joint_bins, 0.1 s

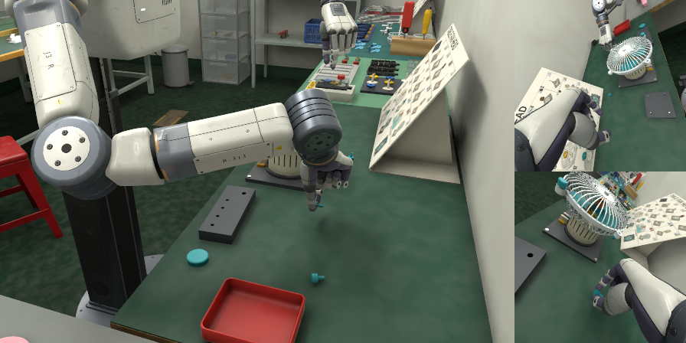R joints 33 35 -35 90 76 -78 -56, 520 -168 43, -1 0 -100, 11 99 0, 2, tips 15 35 124, 16 59 125, 7 45 64, -10 42 57, -22 42 52. L joints 45 72 -46 117 93 -62 -23, 460 258 192, -1 0 -100, -50 87 0, 18, tips 15 -24 124, 15 -70 125, 6 -44 74, -10 -40 66, -21 -39 60. Torso joints 729. Base. Camera 628 -820 459, -28 83 -48, 95 32 0

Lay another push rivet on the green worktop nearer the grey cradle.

133 118 125 122 118 133 141 0 128 128 128 128 128 128 128 128 128 128 128 128 128 128 128 128 128 128 128 128 128 128 47 128 128 128 128 128 128 128 128 128 128 128 128 128 128 128 128 128 128 128
